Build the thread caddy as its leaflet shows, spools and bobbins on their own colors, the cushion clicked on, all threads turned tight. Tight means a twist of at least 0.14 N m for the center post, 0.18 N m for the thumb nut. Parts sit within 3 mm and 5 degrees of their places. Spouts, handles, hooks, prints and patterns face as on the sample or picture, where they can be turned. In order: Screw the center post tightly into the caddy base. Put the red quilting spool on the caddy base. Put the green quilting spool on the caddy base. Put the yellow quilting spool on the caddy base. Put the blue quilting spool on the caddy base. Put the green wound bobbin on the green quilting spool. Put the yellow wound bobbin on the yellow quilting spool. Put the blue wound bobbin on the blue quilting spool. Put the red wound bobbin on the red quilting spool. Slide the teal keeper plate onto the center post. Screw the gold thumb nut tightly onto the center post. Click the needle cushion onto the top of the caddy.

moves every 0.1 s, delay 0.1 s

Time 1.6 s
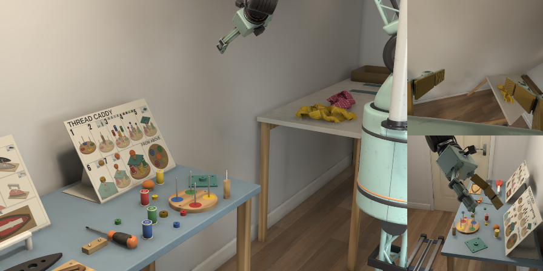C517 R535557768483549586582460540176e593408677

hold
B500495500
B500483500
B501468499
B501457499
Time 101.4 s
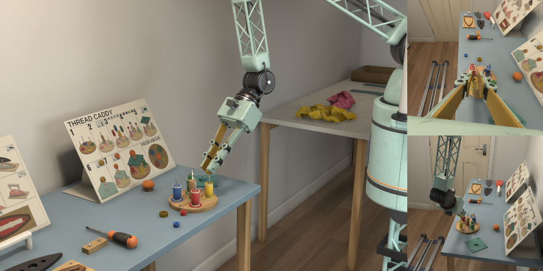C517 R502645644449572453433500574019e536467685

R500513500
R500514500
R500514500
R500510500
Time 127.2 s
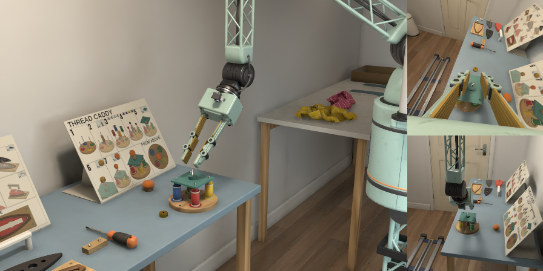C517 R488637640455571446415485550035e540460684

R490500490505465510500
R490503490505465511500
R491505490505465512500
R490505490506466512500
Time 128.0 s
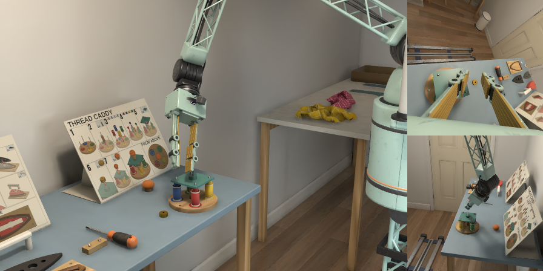C517 R480639632498575434426455451041e534470683

R490506489506468514500
R491505489506468514500
R490505490506468514500
R490506490506468514500
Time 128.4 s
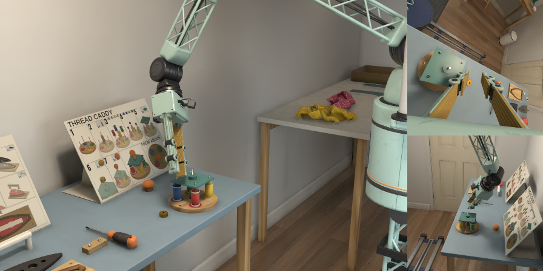C517 R476641627513581443469449420041e530474674

R490506490506468514500
R490505489507468514500
R491505489507468514500
R490506490507467514500
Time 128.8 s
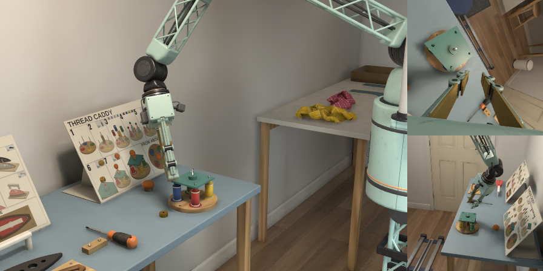C517 R471644623520589459521455413041e529477663

R491507491507467514500
R491507490507468514500
R492510491508468514500
R493512493508467514500
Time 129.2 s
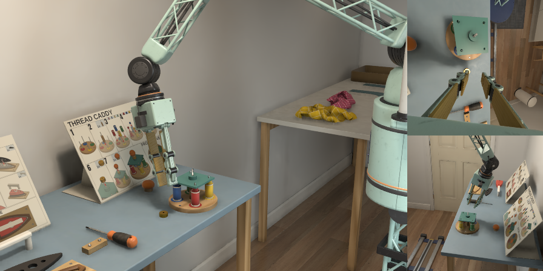C517 R467647619518596477568471433041e529478651

R495513495509467514500
R497513497509468513500
R498517497508472511500
R499522498506479509500
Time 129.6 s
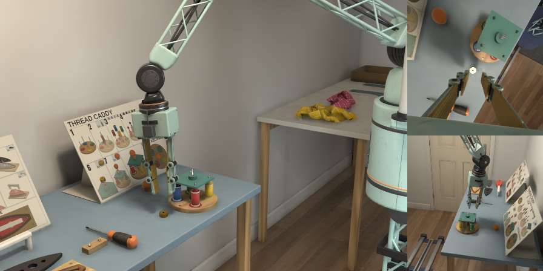C517 R465653617507600494596492472041e532477639

R500522500504488506500
R501518500
R501512501501500501500
R501507501
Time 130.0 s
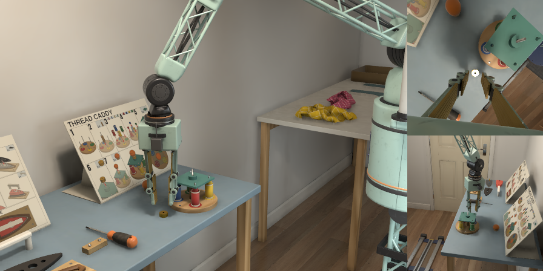C517 R465661617500600500599499487041e531480634

R500502500
hold
hold
hold
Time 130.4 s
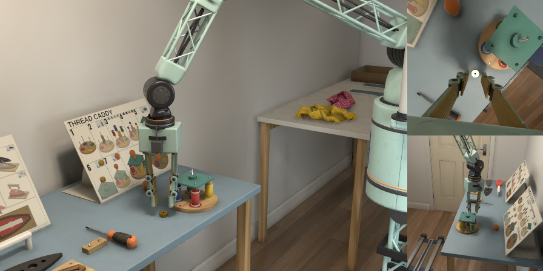C517 R465663617500600500599500487041e530482633

R500508500
R501516500
R501519500
R500515501
R500511501
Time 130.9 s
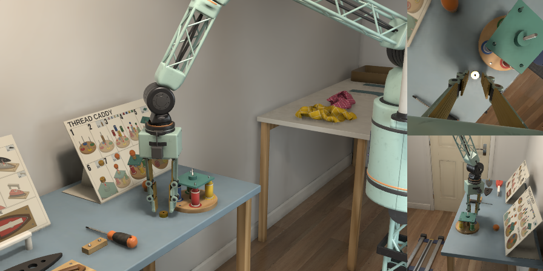C517 R465669617501600500599499487041e528487633

R500509500
hold
hold
hold
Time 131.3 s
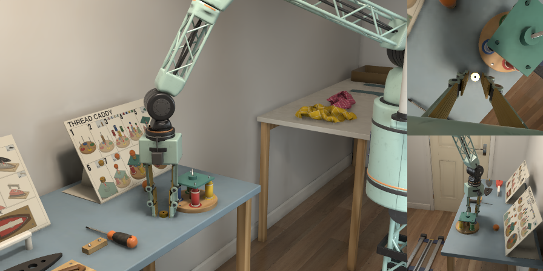C517 R465672617500600500599500487041e527488633

R500500500500500500475
hold
hold
hold
hold
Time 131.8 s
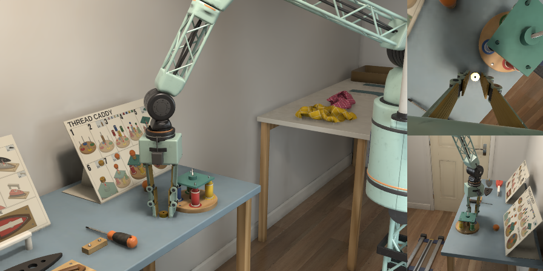C517 R465672617500600500599500487031e527488633

hold
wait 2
R500487500
R501472501500497500500
R504458504500487500500
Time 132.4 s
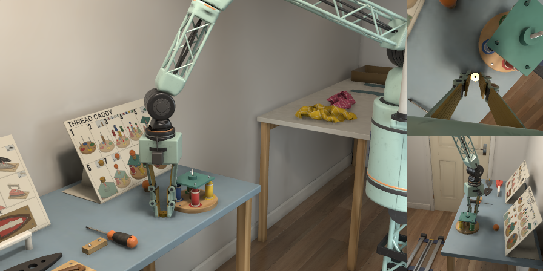C517 R465670617500600500599500487026e528487633

R507454508500475500500
R514460515500468499500
R519469520501465498500
R521477522501464498500
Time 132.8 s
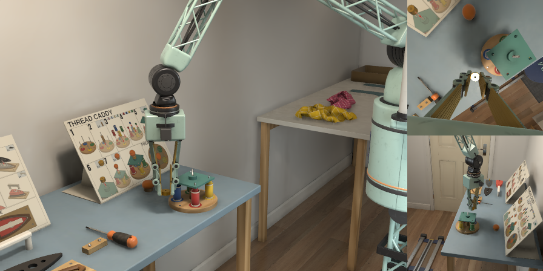C517 R468652621499600500598502519026e536471636

R521479523501463498500
R522479524501463499500
R522480524501464499500
R522480523501467498500
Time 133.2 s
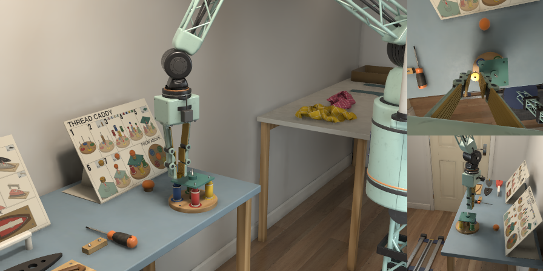C517 R477642631498600500574501568026e542459643

R522481523501470498500
R518490519501477498500
R512501513500485498500
R505509507501492498500
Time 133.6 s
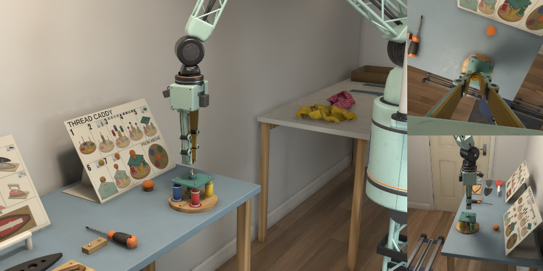C517 R487635640499600500538501593026e548450649

R502512503501497499500
R501509500
R500505500
R500502500
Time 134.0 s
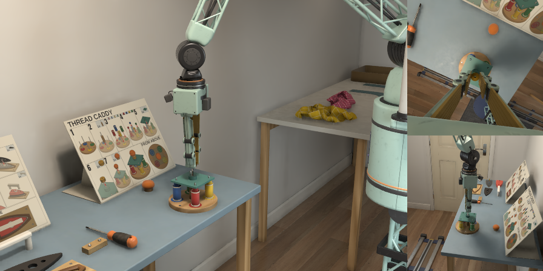C517 R488639642500600500531500595026e546453650

hold
hold
hold
hold
R500502500
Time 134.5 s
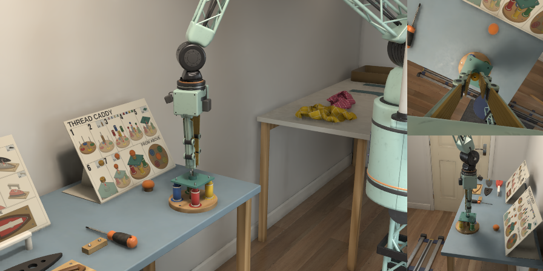C517 R488640642500600500531500595026e546453650

R500504500
R500506500
R500505500
R500505500
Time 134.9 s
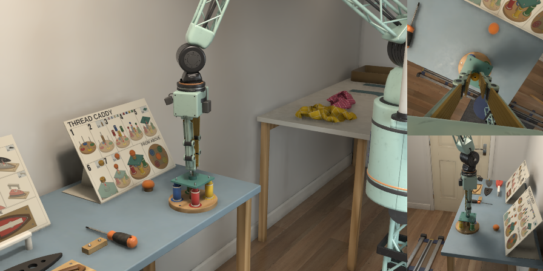C517 R488641642500600500531500595026e545454650

R500505500
R500505500
R500505500
R500505500
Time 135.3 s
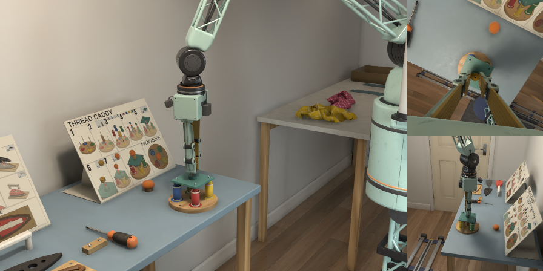C517 R488644642500600500531500595026e544456650

R500505500
R500505500
R500505500
R500505500
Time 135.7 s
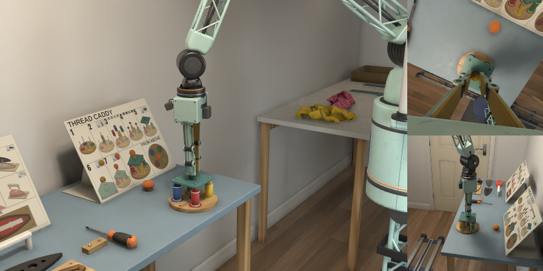C517 R488646642500600500531500595026e543457649

R500500500
hold
hold
hold
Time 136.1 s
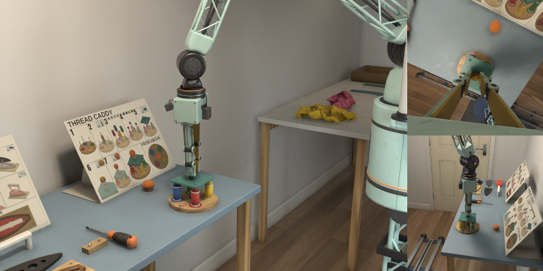C517 R488646642500600500531500595026e543457649

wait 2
R500500500500517500500
R500500500500534500500
R500500500500540500500
R500500500500540500500
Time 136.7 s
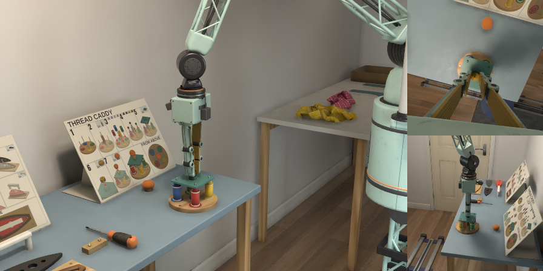C517 R488646642500600500554500584026e543457649

R500500500500540500500
R500500500500539500500
R500500500500539500500
R500500500500540500500
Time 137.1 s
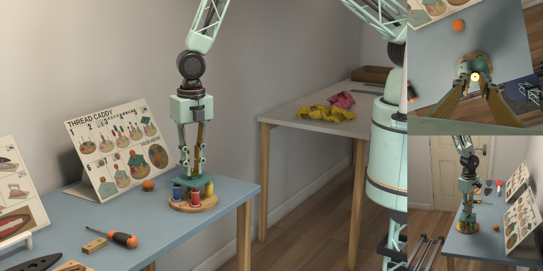C517 R488646642500600500592500539026e543457649

R500500500500540500500
R500500500500540500500
R500500500500540500500
R500500500500540500500
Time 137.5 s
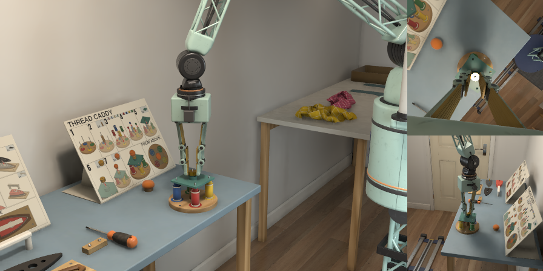C517 R488646642500600500598500480026e543457650

R500500500500540500500
R500500500500540500500
R500500500500540500500
R500500500500540500500
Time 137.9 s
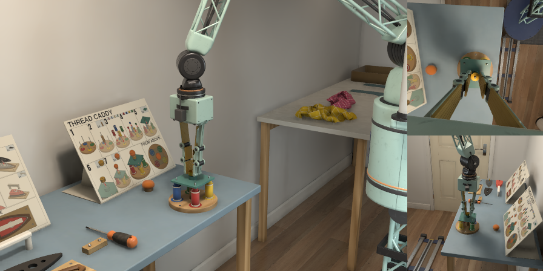C517 R488646642500600500569500428026e542457650

R500500500500540500500
R500500500500540500500
R500500500500540500500
R500500500500540500500
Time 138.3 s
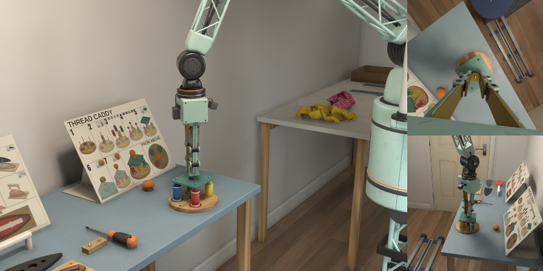C517 R488646642500600500516500401026e542457650

R500500500500540500500
R500500500500540500500
R500500500500540500500
R500500500500540500500
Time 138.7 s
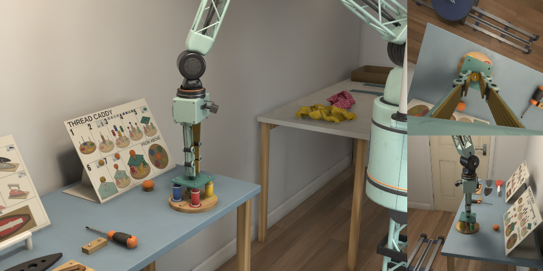C517 R488646642500600500457500410026e543457650

R500500500500540500500
R500500500500540500500
R500501500500540500500
R500501500500540500500
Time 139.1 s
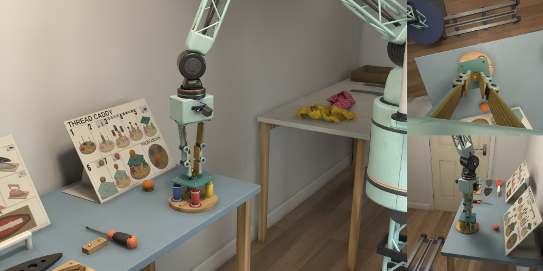C517 R488646642500600500413500451026e543457650

R500501500500540500500
R500501500500540500500
R500501500500541500500
R500501500500540500500
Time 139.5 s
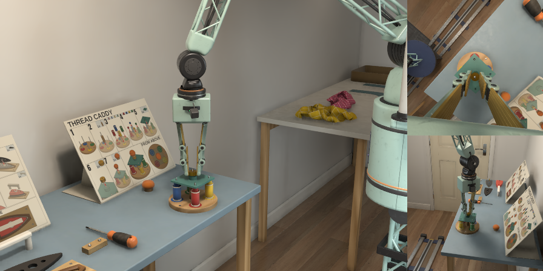C517 R488646642500600500400500509026e543457650

R500501500500540500500
R500501500500540500500
R500501500500540500500
R500501500500540500500
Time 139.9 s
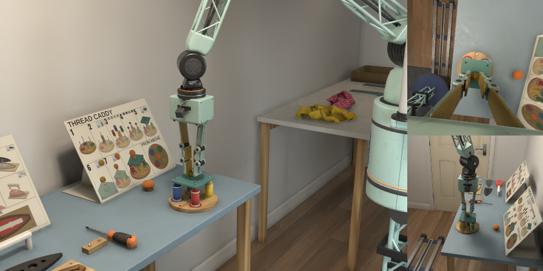C517 R488646642500600500424500564026e543457649

R500501500500535500500
R500501500500520500500
hold
hold
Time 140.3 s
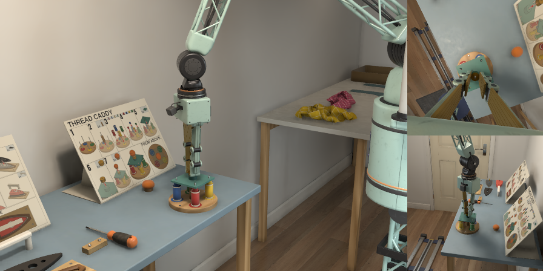C517 R488646642500600500462500592026e543457649

R500501500500501500510
R500501500500501500509
hold
hold
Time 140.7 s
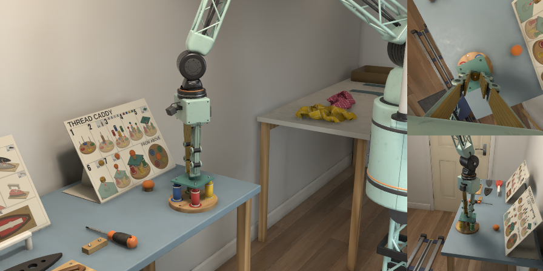C517 R488646642500600500463500593035e542458649

R500499500500499500500
R500500500500487500500
R500500500500470500500
R500500500500461500500
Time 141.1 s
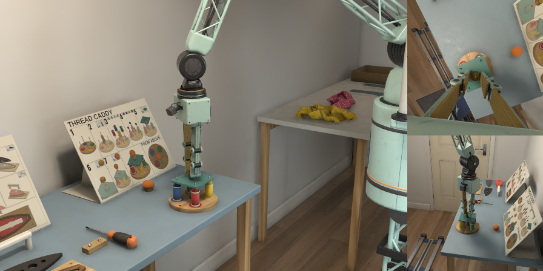C517 R488646642500600500456500590035e542458649

R500500501500459500500
R500500501500459500500
R500500500500459500500
R500500499500459500500
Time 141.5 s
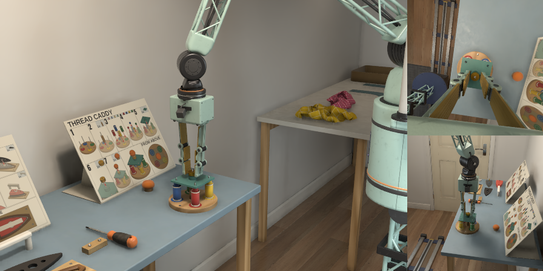C517 R488647642500600500409500542035e542457650

R500500500500458500500
R500500500500459499500
R500499500500459499500
R500500500500459500500
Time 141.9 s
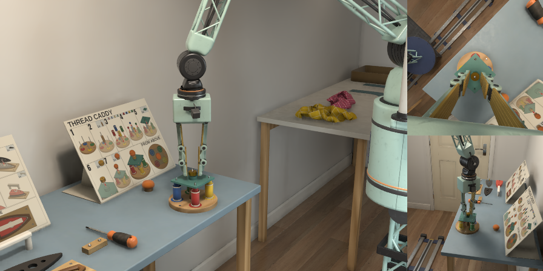C517 R488646642500600500401500489035e542458650

R500500500500459500500
R500500500500458500500
R500500500500459500500
R500500500500459500500
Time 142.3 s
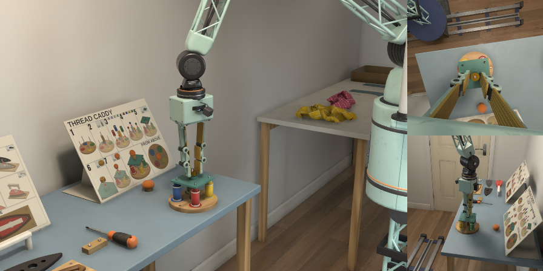C517 R488646642500600500426500433035e542458650

R500500500500459500500
R500500500500459500500
R500500500500458500500
R500500500500458500500
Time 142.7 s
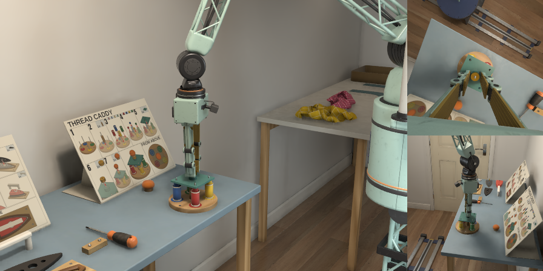C517 R488646642500600500479500402035e542458649

R500500500500459500500
R500500500500459500500
R500500500500459500500
R500500500500459500500
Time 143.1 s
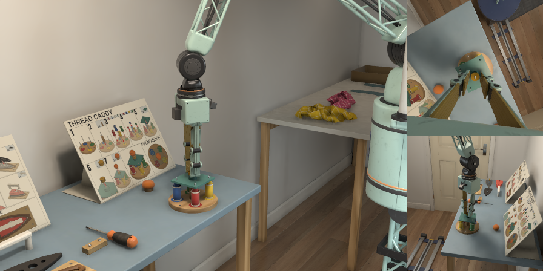C517 R488646642500600500540500409035e542457649

R500500500500459500500
R500499500500459500500
R500500500500459500500
R500500500500459500500
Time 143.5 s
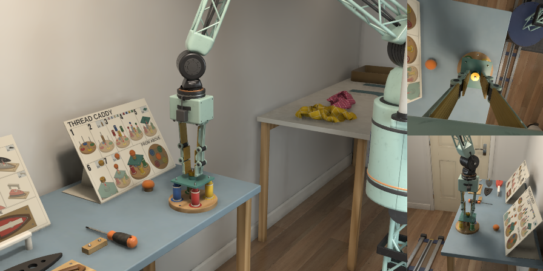C517 R488646642500600500586500450035e543457649

R500500500500459500500
R500500500500459500500
R500500500500458500500
R500500500500458500500
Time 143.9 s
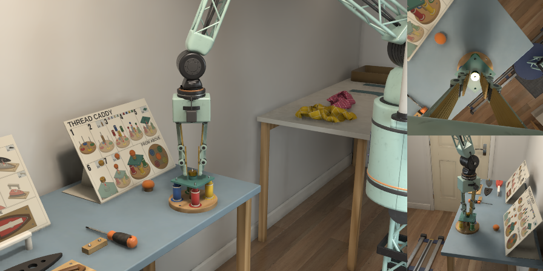C517 R488646642500600500600500509035e543457649

R500500500500459500500
R500500500500459500500
R500500500500459500500
R500499500500459500500
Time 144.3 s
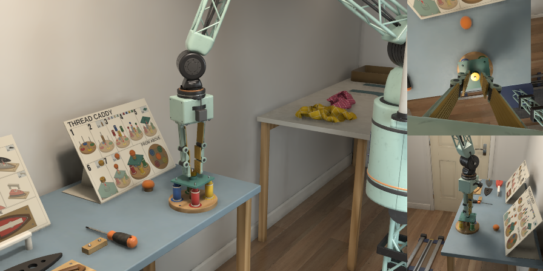C517 R488646642500600500575500566035e543457649

R500499500500469500500
R500500500500485500500
hold
hold
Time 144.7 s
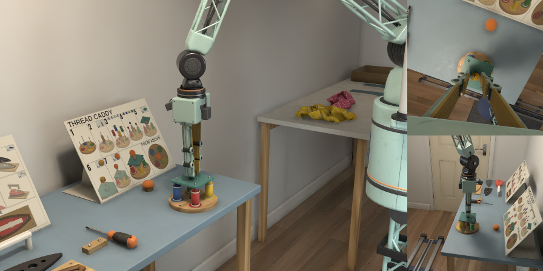C517 R488646642500600500539500592035e543457649

R500500500500501500481
hold
R500500500500500500500
hold
hold
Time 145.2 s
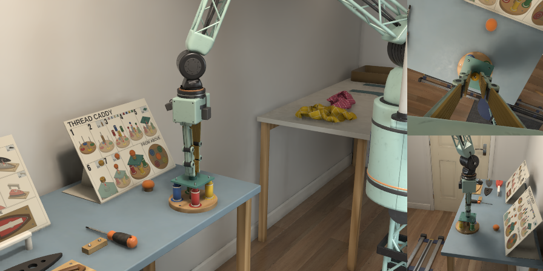C517 R488646642500600500539500592026e543457649

hold
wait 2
R500500500500517500500
R500500500500535500500
R500500500500541500500
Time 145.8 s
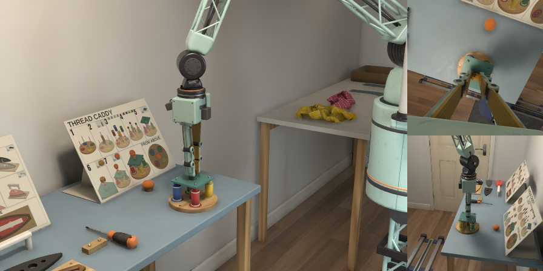C517 R488646642500600500548500588026e543457649

R500500500500541500500
R500500500500541500500
R500500500500541500500
R500500500500542500500
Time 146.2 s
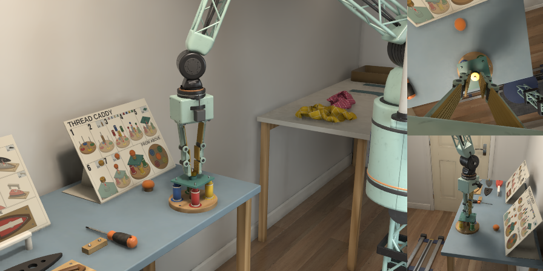C517 R488646642500600500593500536026e543457649

R500500500500542500500
R500500500500541500500
R500500500500541500500
R500500500500541500500
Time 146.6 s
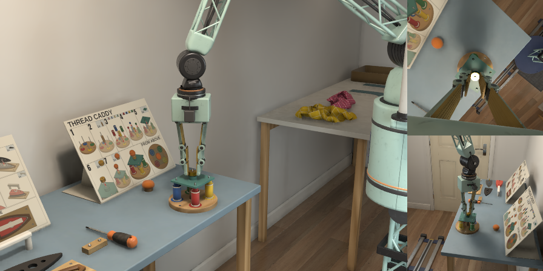C517 R488646642500600500598500482026e543457649

R500501500500541500500
R500501500500541500500
R500501500500542500500
R500501500500542500500
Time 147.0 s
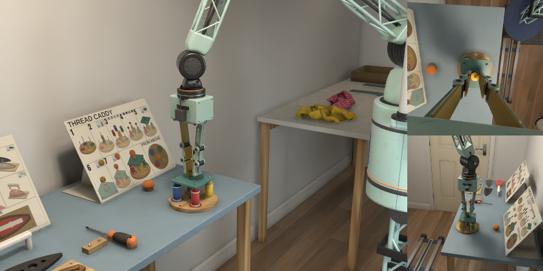C517 R488646642500600500569500428026e543457649

R500501500500541500500
R500501500500541500500
R500501500500541500500
R500501500500541500500
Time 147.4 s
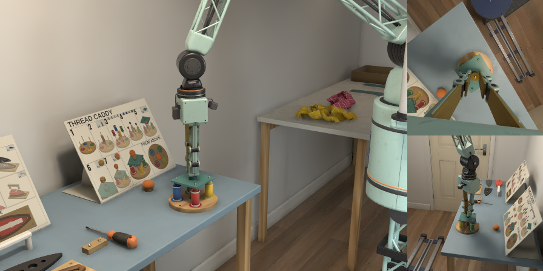C517 R488646642500600500514500401026e543457649

R500501500500542500500
R500501500500542500500
R500501500500541500500
R500501500500541500500
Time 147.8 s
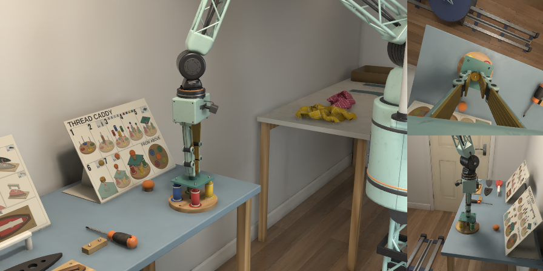C517 R488646642500600500453500412026e543457650

R500501500500541500500
R500501500500541500500
R500501500500541500500
R500501500500541500500
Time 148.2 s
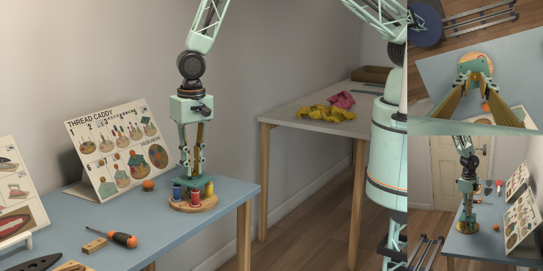C517 R488646642500600500410500455026e542457650

R500501500500542500500
R500501500500542500500
R500501500500541500500
R500501500500541500500
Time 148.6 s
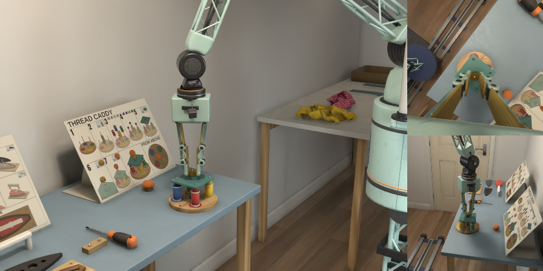C517 R488646642500600500401500517026e542457650

R500501500500541500500
R500501500500541500500
R500501500500541500500
R500501500500540500500
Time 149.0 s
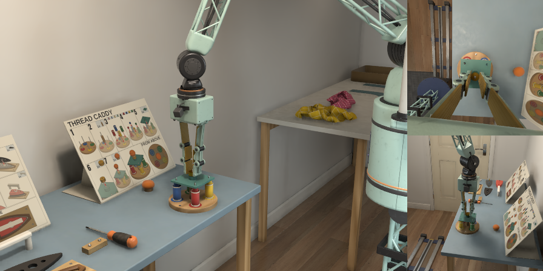C517 R488646642500600500429500571026e542457650

R500501500500528500500
R500501500500511500500
hold
hold
